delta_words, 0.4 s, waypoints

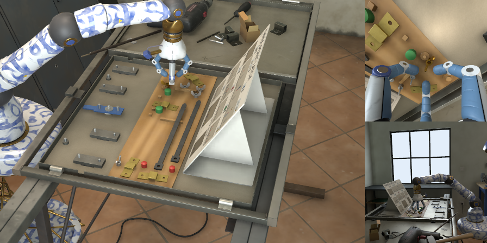R -22 1085 1654, -2 100 0, -1 0 100, 33, tips 0 -24 132, 21 12 133, -21 12 133. Base. Camera 2024, 1 61 80, 100 -1 0

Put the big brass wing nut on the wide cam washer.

R right 1 down 1 away 1 ccw 1 close 1t500500500i501500500m500500500
